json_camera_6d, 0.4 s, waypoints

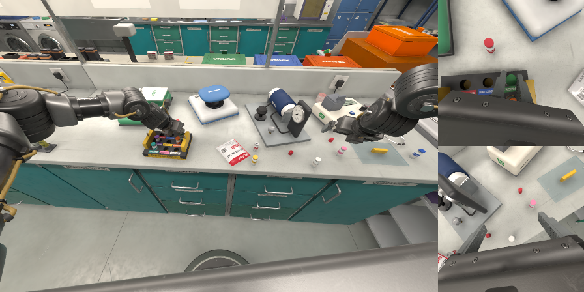R 456 -43 569, 25 11 96, 91 31 -27, 110. L -189 -78 745, 21 13 97, 93 28 -24, 21. Base. Camera 579, 0 -65 -76
{"right": {"position": [0.456, -0.043, 0.569], "rotation": [0.332, -0.943, 0.022, 0.911, 0.314, -0.268], "gripper": 0.110}, "left": {"position": [-0.189, -0.078, 0.745], "rotation": [0.299, -0.952, 0.063, 0.930, 0.276, -0.242], "gripper": 0.021}, "base": [0.000, 0.000, 0.000]}

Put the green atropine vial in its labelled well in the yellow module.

{"right": {"position": [0.456, -0.043, 0.569], "rotation": [0.332, -0.943, 0.022, 0.911, 0.314, -0.268], "gripper": 0.110}, "left": {"position": [-0.189, -0.071, 0.753], "rotation": [0.299, -0.952, 0.062, 0.930, 0.276, -0.242], "gripper": 0.015}, "base": [0.000, 0.000, 0.000]}
